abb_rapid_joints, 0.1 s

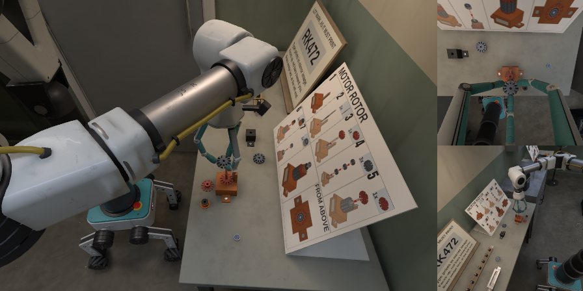R joints 73 58 -76 99 -99 91 -12, 497 -265 128, -1 0 -100, -62 -78 1, 33, tips 0 -21 199, 20 12 199, -20 13 199. Torso joints 445. Base. Camera 463 -639 610, 4 66 -75, 100 -9 -3
MoveAbsJ [72.9,58.0,-75.8,98.7,-99.4,91.1,-11.9], vmax, fine, tool0;
g_MoveTo 32.8;
Set_thumb [0.0,-21.3,198.8];
Set_index [20.4,12.1,199.1];
Set_middle [-19.6,12.5,199.0];
Set_torso [444.6];
Set_base [0.0,0.0,0.0];

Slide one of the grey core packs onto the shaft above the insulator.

MoveAbsJ [72.4,57.1,-76.2,97.3,-100.3,90.5,-12.5], vmax, fine, tool0;
g_MoveTo 18.3;
Set_thumb [0.0,-10.6,195.8];
Set_index [6.2,3.7,194.5];
Set_middle [-6.6,3.5,195.0];
Set_base [0.0,0.1,0.0];
